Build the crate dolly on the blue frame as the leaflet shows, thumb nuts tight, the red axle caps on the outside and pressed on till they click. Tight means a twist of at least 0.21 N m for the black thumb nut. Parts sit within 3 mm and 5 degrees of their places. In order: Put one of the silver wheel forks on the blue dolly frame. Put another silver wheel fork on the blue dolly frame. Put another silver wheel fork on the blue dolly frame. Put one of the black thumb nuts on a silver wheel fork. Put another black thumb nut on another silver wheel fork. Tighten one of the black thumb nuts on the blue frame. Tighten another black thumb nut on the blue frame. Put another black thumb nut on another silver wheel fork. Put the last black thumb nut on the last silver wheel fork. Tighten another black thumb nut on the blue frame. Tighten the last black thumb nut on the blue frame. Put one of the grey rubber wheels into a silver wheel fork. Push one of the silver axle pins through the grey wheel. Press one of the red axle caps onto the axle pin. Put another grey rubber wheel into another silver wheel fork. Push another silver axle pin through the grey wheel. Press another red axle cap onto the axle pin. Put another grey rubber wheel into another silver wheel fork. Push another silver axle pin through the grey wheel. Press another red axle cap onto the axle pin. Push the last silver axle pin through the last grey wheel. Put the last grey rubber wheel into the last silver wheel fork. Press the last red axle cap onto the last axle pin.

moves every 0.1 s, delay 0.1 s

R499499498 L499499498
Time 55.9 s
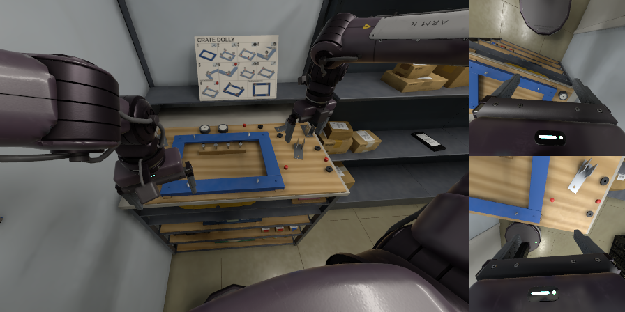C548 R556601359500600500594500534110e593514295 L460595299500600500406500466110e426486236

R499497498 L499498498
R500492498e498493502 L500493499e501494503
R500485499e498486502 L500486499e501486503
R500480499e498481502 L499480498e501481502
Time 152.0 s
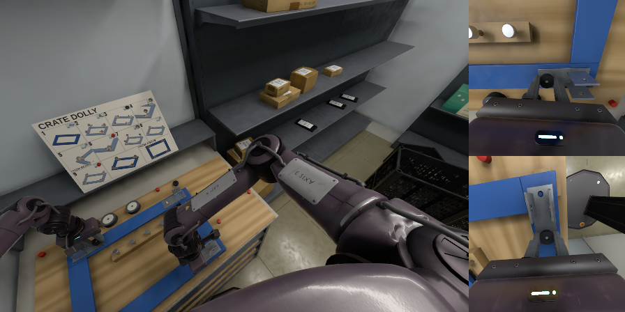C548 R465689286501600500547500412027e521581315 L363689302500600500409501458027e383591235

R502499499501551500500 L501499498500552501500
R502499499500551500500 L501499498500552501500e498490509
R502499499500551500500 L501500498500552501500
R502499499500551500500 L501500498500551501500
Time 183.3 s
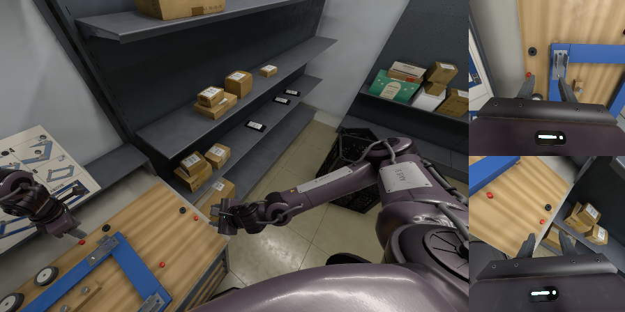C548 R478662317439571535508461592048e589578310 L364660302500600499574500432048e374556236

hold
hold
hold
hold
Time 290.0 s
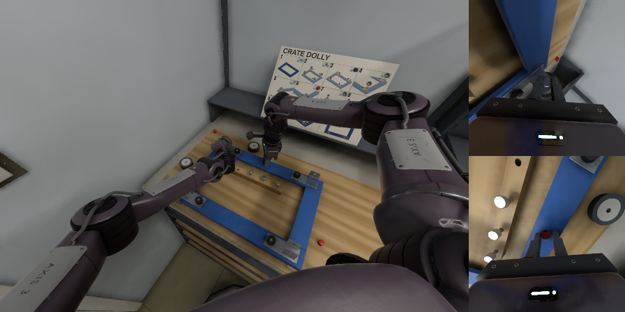C548 R534654374497600500499500600023e578555320 L484645394488547588441426532016e437588279

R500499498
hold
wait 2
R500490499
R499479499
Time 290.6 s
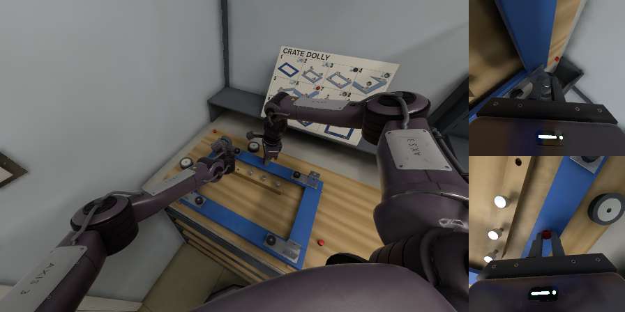C548 R534654374497600500499500600017e578555320 L484645394488547588441426532016e437588279

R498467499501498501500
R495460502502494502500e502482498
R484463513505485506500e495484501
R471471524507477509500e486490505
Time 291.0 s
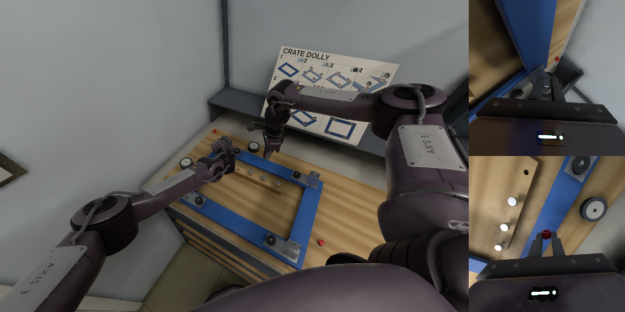C548 R533641375495600501494498600018e581550318 L484645394488547588441426532016e436588280

R463483532510474510500e480498508
R459493536512473510500e474503510
R458499536513474510500e471506510
R458500536514474509500
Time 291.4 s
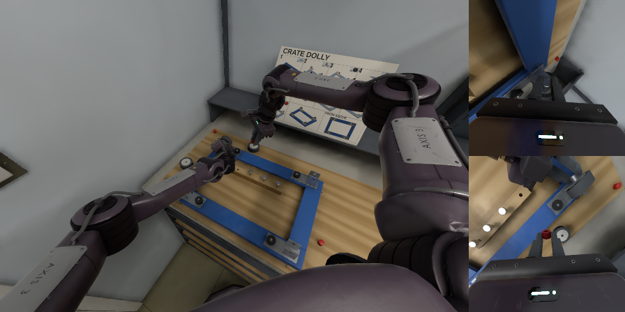C548 R518633389478597509459482589017e574547321 L484645394488547588441426532016e437588280

R458501536516474509500
R460503535517475508500
R468514528517478507500
R477524518515482505500
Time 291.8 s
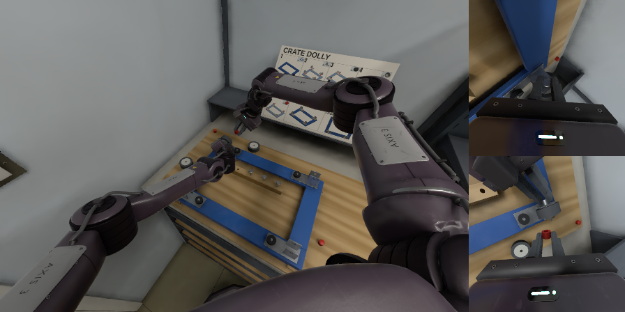C548 R500633405460590518432458561017e560551324 L485644394488547588441426532016e436588279

R489526508509490503500
R497522501504497502500
R500513498
hold
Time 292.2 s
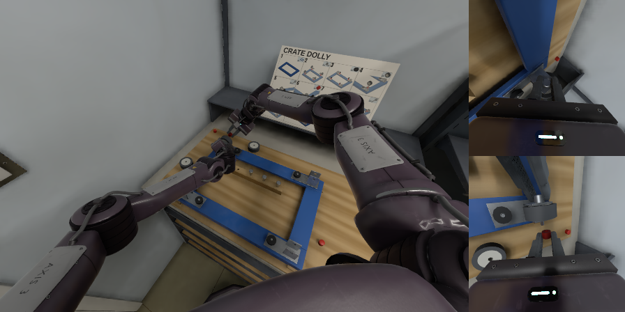C548 R494643410452585523426447541017e555560325 L485644394488547588441426532016e437588279

hold
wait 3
R501499497
hold
R500499497
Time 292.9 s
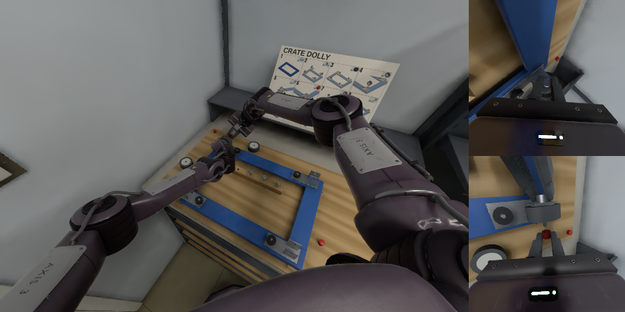C548 R494645410452585523426447541017e555560325 L485644394488547588441426532016e437588279

hold
hold
R500499497
R500499495499500500500
R499498495
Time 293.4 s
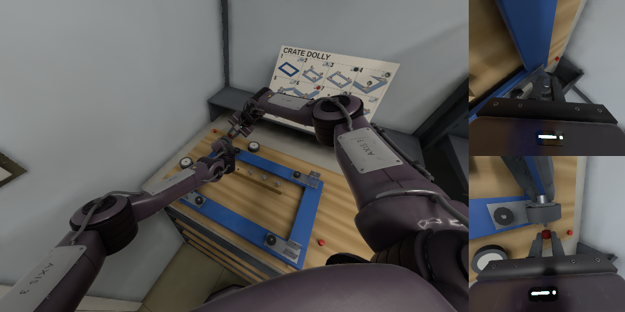C548 R494645410452585523426447541017e555560325 L485644394488547588441426532016e437588279

R499498496
R499499496
R499499496
hold
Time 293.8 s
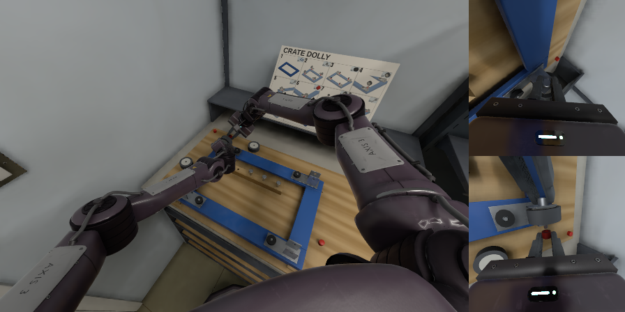C548 R494645409452585522426447542017e556560325 L485644394488547588441426532016e437588279

hold
R500500497
R499500496
R499500496
R499499496
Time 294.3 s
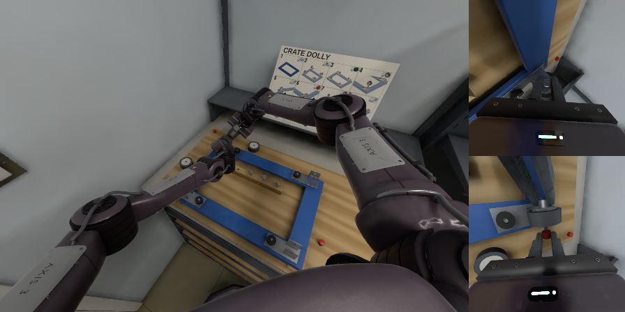C548 R493645409452585522426447542017e556560325 L485644394488547588441426532016e437588279

R498499495
R498499495500499500500
R498499495
R498499494
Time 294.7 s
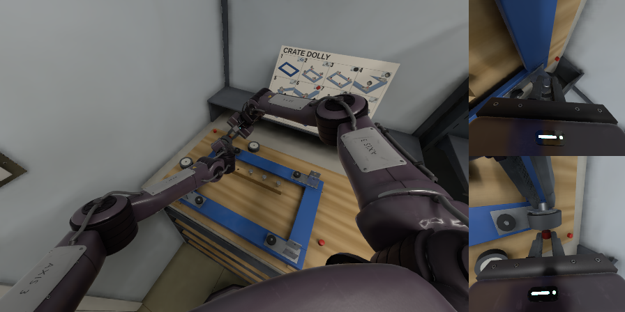C548 R493645408452585522426447541017e557560325 L485644394488547588441426532016e436588279

R499499495
hold
R500499498
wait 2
R499499496
